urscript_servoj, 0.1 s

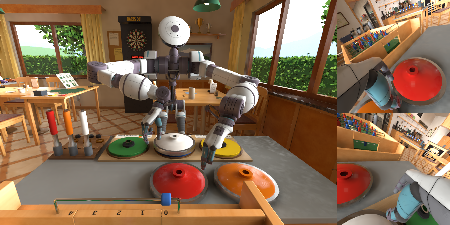R joints 115 38 -105 114 -134 94 -46, 713 -126 115, 12 10 -99, 65 -76 0, 35, tips 21 20 153, 21 96 154, 9 54 93. L joints 102 36 -80 74 81 -49 9, 912 120 111, -9 -13 -99, -87 50 2, 35, tips 21 -20 153, 22 -97 155, 8 -54 93. Torso joints 407. Base. Camera 1502 -50 505, -96 1 -29, 1 100 1
servoj([2.0085, 0.6712, -1.8281, 1.9980, -2.3436, 1.6365, -0.8089]) # right
rq_move(181) # right
set_thumb([0.021, 0.020, 0.153]) # right
set_index([0.021, 0.096, 0.154]) # right
set_middle([0.009, 0.054, 0.093]) # right
servoj([1.7852, 0.6241, -1.4012, 1.2838, 1.4076, -0.8477, 0.1556]) # left
rq_move(179) # left
set_thumb([0.021, -0.020, 0.153]) # left
set_index([0.022, -0.097, 0.155]) # left
set_middle([0.008, -0.054, 0.093]) # left
set_torso([0.407])
set_base([0.000, 0.000, 0.0000])

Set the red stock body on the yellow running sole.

servoj([2.0001, 0.5904, -1.8116, 1.8477, -2.3263, 1.6098, -0.8323]) # right
rq_move(180) # right
set_middle([0.009, 0.054, 0.092]) # right
servoj([1.7952, 0.5038, -1.3709, 1.0368, 1.5053, -0.8537, -0.0536]) # left
set_index([0.022, -0.096, 0.154]) # left
set_middle([0.008, -0.054, 0.094]) # left
set_torso([0.405])
set_base([0.000, 0.000, 0.0002])
